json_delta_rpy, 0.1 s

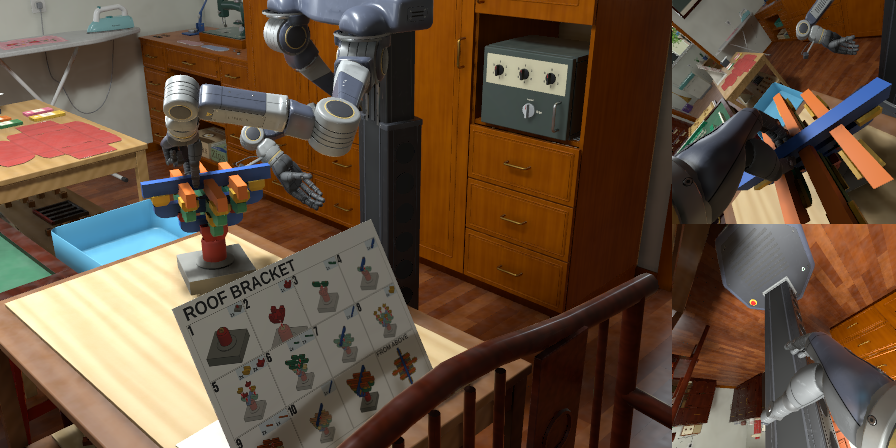R 85 -81 832, -42 90 -13, -31 -27 -91, 96, tips 15 -12 123, 21 106 124, 4 106 125, -13 107 122, -28 104 102. L 507 224 1047, -4 -1 -100, 15 99 -1, 14, tips 15 -31 124, 24 -61 125, 7 -60 125, -10 -43 56, -22 -42 51. Base. Camera 942 1745 1606, -42 -82 -40, -89 46 -3

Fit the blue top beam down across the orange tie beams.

{"left": {"position": {"x": 0.6, "y": 0.6, "z": -2.1}, "grip": 0.00}}
